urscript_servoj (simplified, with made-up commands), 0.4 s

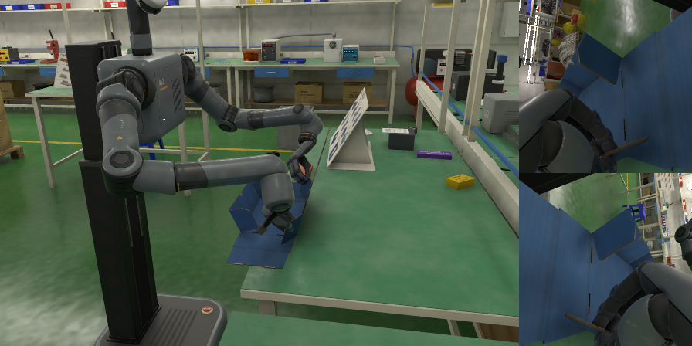R joints 22 59 -27 95 110 -75 -129, 524 -233 839, 44 41 -80, -69 72 -1, 0, tips 14 37 121, 24 52 122, 6 56 124, -13 56 120. L joints 23 35 -21 95 89 -85 -121, 540 122 841, 41 -45 -80, 74 67 0, 0, tips 15 -39 121, 24 -53 122, 6 -57 123, -13 -56 120. Torso joints 661. Base. Camera 666 -1319 1413, -18 92 -35, 98 19 -2
right: servoj([0.3836, 1.0236, -0.4729, 1.6501, 1.9255, -1.3145, -2.2561])
right: rq_move(254)
right: set_thumb([0.014, 0.037, 0.121])
right: set_index([0.024, 0.052, 0.122])
right: set_middle([0.006, 0.056, 0.124])
right: set_ring([-0.013, 0.056, 0.120])
left: servoj([0.4072, 0.6169, -0.3594, 1.6511, 1.5611, -1.4813, -2.1046])
left: rq_move(255)
left: set_thumb([0.015, -0.039, 0.121])
left: set_index([0.024, -0.053, 0.122])
left: set_middle([0.006, -0.057, 0.123])
left: set_ring([-0.013, -0.056, 0.120])
set_torso([0.661])
set_base([0.000, 0.000, 0.0000])

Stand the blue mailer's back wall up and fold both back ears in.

right: servoj([0.1986, 1.1205, -0.4506, 1.9028, 1.8053, -0.9585, -1.9462])
right: rq_move(255)
right: set_thumb([0.020, 0.057, 0.114])
right: set_index([0.023, 0.043, 0.118])
right: set_middle([0.006, 0.049, 0.120])
right: set_ring([-0.013, 0.053, 0.119])
left: servoj([0.2171, 0.6192, -0.3503, 1.8878, 1.3508, -1.2406, -1.7880])
left: rq_move(254)
left: set_thumb([0.020, -0.058, 0.114])
left: set_index([0.024, -0.046, 0.118])
left: set_middle([0.006, -0.049, 0.119])
left: set_ring([-0.013, -0.051, 0.118])
set_base([0.000, 0.000, -0.0001])
